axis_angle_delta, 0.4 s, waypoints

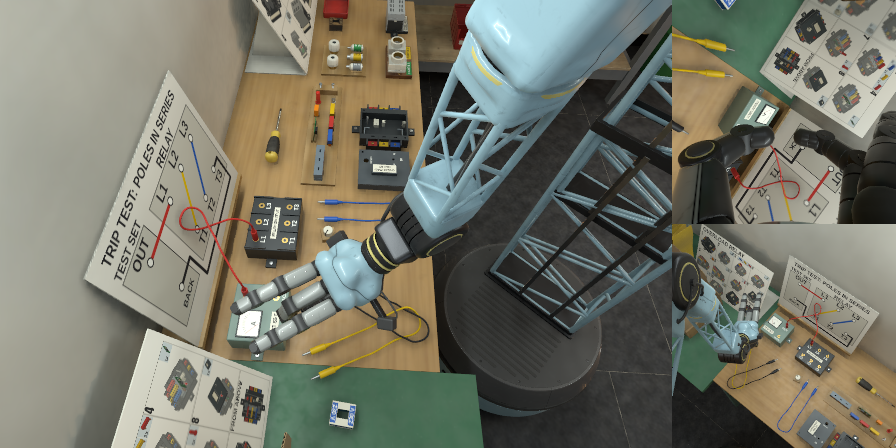R 705 -309 188, 64 -33 -69, 72 -5 69, 23, tips 0 -24 158, 30 123 159, 0 22 160, -30 125 157. Camera 845 -87 872, -38 -37 -85, -70 71 1

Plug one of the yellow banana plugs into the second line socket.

position: -1.1 1.8 -1.3; rotation: -0.46 0.36 0.81 33.5; gripper: 2.3; thumb: 0.0 0.0 0.0; index: 0.0 0.2 -0.3; middle: 0.0 0.0 0.0; ring: 0.0 0.0 0.0
